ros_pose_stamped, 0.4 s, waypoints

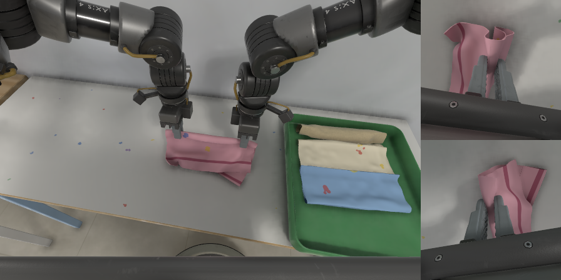R 458 -97 80, -9 1 -100, -98 16 9, 11. L 490 95 81, -9 2 -100, 98 -17 -9, 12. Base. Head 0 55. Camera 123 0 567, 57 0 -82, 0 -100 0
right_pose: {position: {x: 0.4575, y: -0.0972, z: 0.0801}, orientation: {x: 0.646, y: -0.762, z: -0.034, w: 0.029}}
right_gripper: {position: 0.0111}
left_pose: {position: {x: 0.4896, y: 0.0954, z: 0.0810}, orientation: {x: -0.764, y: -0.643, z: 0.029, w: 0.036}}
left_gripper: {position: 0.0120}
base: {forward: 0.0000, left: 0.0000, turn_left: 0.000}
head: {pan: 0.001, tilt: 0.961}

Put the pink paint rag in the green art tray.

right_pose: {position: {x: 0.4849, y: -0.1013, z: 0.0567}, orientation: {x: 0.645, y: -0.761, z: -0.052, w: 0.042}}
right_gripper: {position: 0.0084}
left_pose: {position: {x: 0.5171, y: 0.0907, z: 0.0568}, orientation: {x: -0.763, y: -0.643, z: 0.042, w: 0.052}}
left_gripper: {position: 0.0095}
